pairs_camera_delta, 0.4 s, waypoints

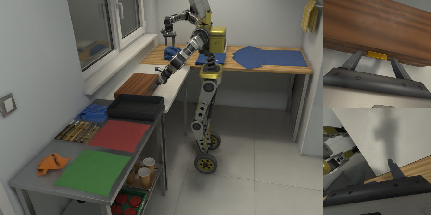R 71 -548 2423, 6 88 47, -86 -19 46, 60. L -60 -166 2158, -65 55 53, 29 -46 84, 84. Base. Camera 959, -5 -88 -48

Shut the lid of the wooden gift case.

R: position x=+0 y=+0 z=+0 | L: position x=+13 y=-21 z=-17 rotation rx=-0.9 ry=+1.6 rz=-3.8 grip=+1 | base forward=+0 left=+0 turn_left=+0.0
